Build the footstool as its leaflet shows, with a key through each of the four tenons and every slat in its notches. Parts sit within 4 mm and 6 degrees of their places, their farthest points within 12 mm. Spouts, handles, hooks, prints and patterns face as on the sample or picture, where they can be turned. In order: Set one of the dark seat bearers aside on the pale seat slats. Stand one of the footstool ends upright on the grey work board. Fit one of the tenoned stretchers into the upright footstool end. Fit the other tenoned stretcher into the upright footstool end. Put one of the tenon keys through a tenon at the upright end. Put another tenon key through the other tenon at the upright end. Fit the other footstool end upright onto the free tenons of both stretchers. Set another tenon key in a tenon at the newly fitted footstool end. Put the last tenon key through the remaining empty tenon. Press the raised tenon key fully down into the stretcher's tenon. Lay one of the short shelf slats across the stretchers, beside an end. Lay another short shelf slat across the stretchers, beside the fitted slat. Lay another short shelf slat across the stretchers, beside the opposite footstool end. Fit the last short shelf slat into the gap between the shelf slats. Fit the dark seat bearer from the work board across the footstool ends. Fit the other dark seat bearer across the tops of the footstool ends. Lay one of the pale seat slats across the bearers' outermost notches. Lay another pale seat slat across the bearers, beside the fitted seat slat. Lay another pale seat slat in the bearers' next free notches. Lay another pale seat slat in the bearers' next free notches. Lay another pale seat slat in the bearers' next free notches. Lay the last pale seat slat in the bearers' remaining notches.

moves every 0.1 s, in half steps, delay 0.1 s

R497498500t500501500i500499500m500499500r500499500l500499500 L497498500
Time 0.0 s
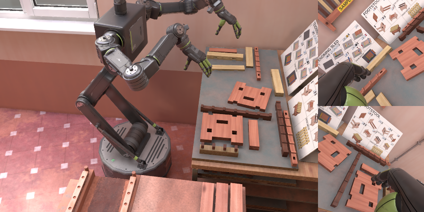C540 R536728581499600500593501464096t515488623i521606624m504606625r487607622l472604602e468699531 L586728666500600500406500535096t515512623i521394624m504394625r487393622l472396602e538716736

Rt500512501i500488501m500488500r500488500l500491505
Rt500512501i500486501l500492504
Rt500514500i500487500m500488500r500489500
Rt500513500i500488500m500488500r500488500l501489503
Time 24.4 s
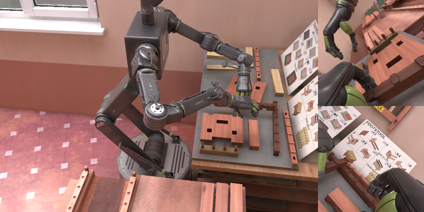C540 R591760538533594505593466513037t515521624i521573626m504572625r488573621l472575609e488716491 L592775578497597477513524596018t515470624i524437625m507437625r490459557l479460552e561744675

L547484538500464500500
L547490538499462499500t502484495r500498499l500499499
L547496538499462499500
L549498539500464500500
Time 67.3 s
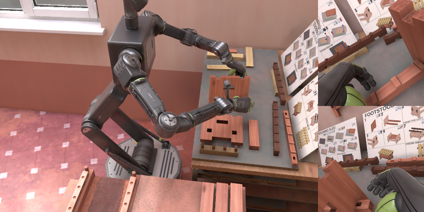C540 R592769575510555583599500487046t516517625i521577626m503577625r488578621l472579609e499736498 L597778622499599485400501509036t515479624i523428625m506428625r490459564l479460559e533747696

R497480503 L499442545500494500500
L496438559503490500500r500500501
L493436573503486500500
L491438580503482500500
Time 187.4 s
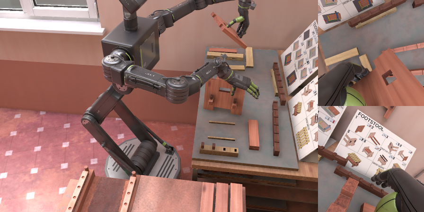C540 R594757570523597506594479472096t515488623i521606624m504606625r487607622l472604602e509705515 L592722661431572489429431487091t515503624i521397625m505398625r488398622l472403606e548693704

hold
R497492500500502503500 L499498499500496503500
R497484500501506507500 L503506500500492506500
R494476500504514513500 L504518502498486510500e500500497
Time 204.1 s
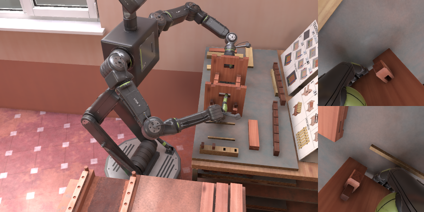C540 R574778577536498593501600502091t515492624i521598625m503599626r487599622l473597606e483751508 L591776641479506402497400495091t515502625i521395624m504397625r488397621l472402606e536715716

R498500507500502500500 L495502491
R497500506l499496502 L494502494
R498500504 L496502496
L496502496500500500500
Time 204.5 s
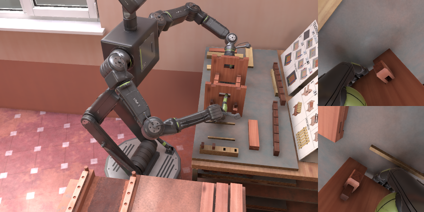C540 R574778576536499593501600501091t516492624i521598625m503598626r487599622l473597606e483750507 L591777641479505402497400495091t515503624i521397624m504398625r488397622l472402606e536715716

hold
Rl499497501 Li500527504m500513501r500505501
hold
Lt501464499i500520504m500510501r500504501
Rl499496502 Lt500488501i500507502m500504500r500502500
Lt500501500i499500500m500499500r500499500l500499500
Lt500503500i500498500m500497500r500497500l500497499
Rl499497501 Lt500504500i500496499m500496500r500497500
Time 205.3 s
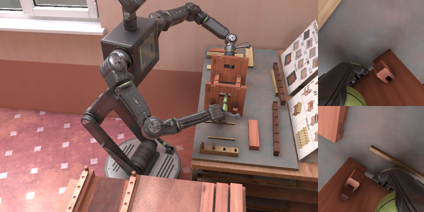C540 R574778576536499593501600501091t516492624i521598625m503598626r487599622l473597606e483750507 L591777641479505402497400495096t515506624i520394624m504396625r488396621l472402605e537715716

Lt500506499i500499500r500498500l500495497
L496502498t500506499i500502501m500499500r500499500l500495497
Rl499496502 Li500504501
Lt500501499i501504502
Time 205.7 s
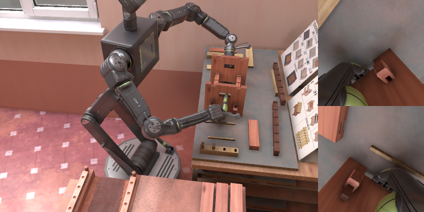C540 R574778576536499593501600501091t516492624i521598625m503598626r487599622l473597606e483750507 L591777641479505402497400495096t515515622i521391623m504394625r488393621l472396602e537715716

Lt500499500i501504501
Rl499497501 Lt500498501i500503501
Lt499497501i500503501
Lt499496502i500503501
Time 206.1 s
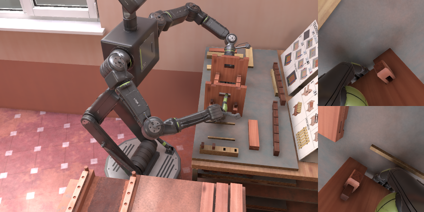C540 R574778577536499593501600501091t515492624i521598625m503599626r487599622l473597606e483751508 L591777641480505402497400495096t516515622i521394624m504394625r488393621l472395602e537715716

Rl500496502
hold
Lt500498501
Rt500550499l499497501 Li499504501m500498500
Lt500497501i499505501
Li499506502
Lt500496501i499507502
L499498501501500499500i499508502m500498499
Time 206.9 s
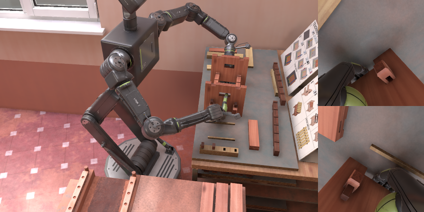C540 R574778577536499593501600501091t515492624i520598625m503598626r487599622l473596606e483751508 L591777641479505402497400495096t515514622i521395624m504394626r488393621l472395602e537715716

L500498506504500499500t500496501i499509502
L501496510507500499500i500509502m500497499
L502496517t500497501i500509502m500496499
L502494523504500499500t500497501i500509503
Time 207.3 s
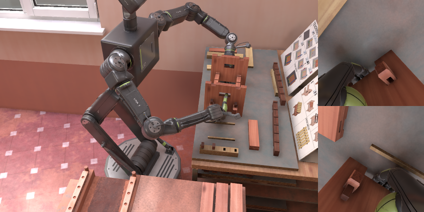C540 R574778577536499593501600501091t515492624i520598625m503598626r487599622l473596606e483751508 L591778642479509403497400492096t515511623i521399625m504395625r488393621l472395602e536715716

L504486527i500509502
L506478527m500496499
L505470523t500502500m499500500
L504468518t500503499i500492498m500502500
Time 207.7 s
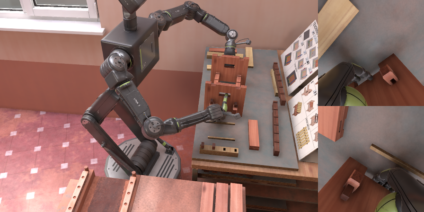C540 R574778577536499593501600501091t515492624i520598625m503598626r487599622l473596606e483751508 L592775648479510403496401491093t515508624i521408627m504391625r488393621l472395602e535714717

L501472513t500504499i500487498m500502501
L498480507i500488498
hold
hold
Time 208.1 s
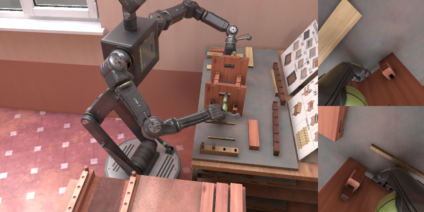C540 R574778577536499593501600501091t515492624i520598625m503598626r487599622l473596606e483751508 L593770651479510403496401490096t515512623i521395624m504393625r488393621l472395602e534712719

L499498499
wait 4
L500498500
hold
hold
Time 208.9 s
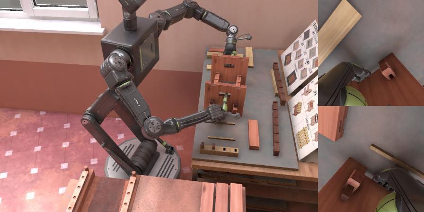C540 R574778577536499593501600501091t515492624i520598625m503598626r487599622l473596606e483751508 L593770651479510403496401491096t515513623i521396625m504393626r488393621l472395602e534712719

hold
Rt500525503i500488502m501494500r500497500l500499501
Rt499500500i500499500m500499500r500499500l500501500
Rt500498500i500502500m500502500r500502500l500502499
Rt500497499i500503500m500504500r500504500l500502499
Rt501498499i500505499m500507499r500507500l499508495
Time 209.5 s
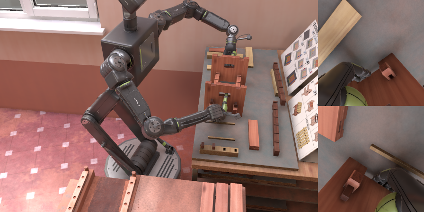C540 R574778577536499593500600501096t515489623i521600625m503599626r487600622l473598606e483751508 L593770651479510403496401491096t515513623i521396625m504393626r488393621l472395602e534712719

Ri500505499m501508499
Rm501508499l499505497
Rt500500501i500501500m502507499
Rl499502499
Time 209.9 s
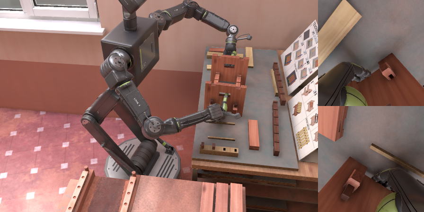C540 R574778577536499593500600501096t516487622i521607624m503604626r487606622l473602603e483751508 L593770651479510403496401491096t515513623i521396625m504393626r488393621l472395602e534712719

Rm502507498
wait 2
Rm501507497
R497502497497500500500
R496502493494500500500i501499500m501508497
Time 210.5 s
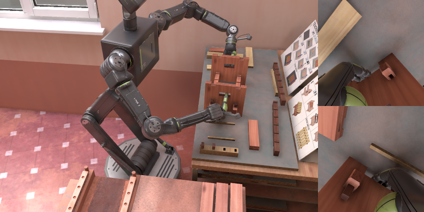C540 R574778577536499593500600502096t515487623i521606624m504605626r487606622l472604602e483751508 L593770651479510403496401491096t515513623i521396625m504393626r488393621l472395602e534712719

R495502486493500501500
R493502479
R492500474496500501500i500501500m501509498
R492496472496500501500
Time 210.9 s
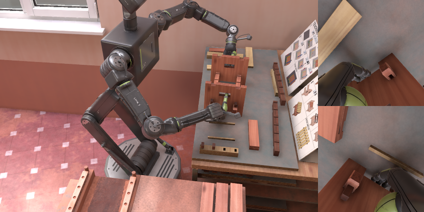C540 R573778576537502593499600499096t515487623i522605624m505605625r487606622l472604602e483749507 L593770651479510403496401491096t515513623i521396625m504393626r488393621l472395602e534712719

R492488469m500509498
R491478470
R491468476499498499500
R493470479m500501500
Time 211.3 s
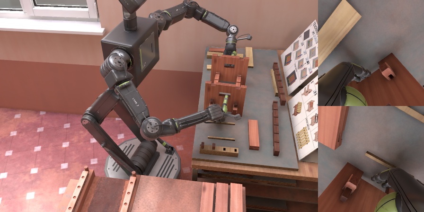C540 R572775570537503593498600497096t515487623i521606624m505612624r487606622l472604602e481748503 L593770651479510403496401491096t515513623i521396625m504393626r488393621l472395602e534712719

R496476487m499495501
R496484493m499493502
hold
hold
